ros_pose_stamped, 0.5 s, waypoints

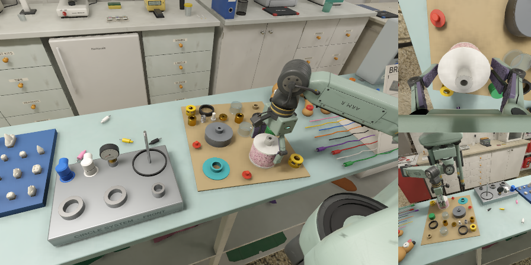R 569 -107 59, 0 0 -100, 100 4 0, 104. Base. Camera 192 255 558, 68 -24 -69, -28 -96 5
pose: {position: {x: 0.5691, y: -0.1066, z: 0.0593}, orientation: {x: -0.692, y: -0.722, z: -0.001, w: 0.002}}
gripper: {position: 0.1038}
base: {forward: 0.0000, left: 0.0000, turn_left: 0.000}

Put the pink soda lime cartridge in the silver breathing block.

pose: {position: {x: 0.5693, y: -0.1068, z: 0.0538}, orientation: {x: -0.691, y: -0.723, z: 0.002, w: 0.001}}
gripper: {position: 0.0828}
base: {forward: -0.0007, left: 0.0004, turn_left: 0.000}
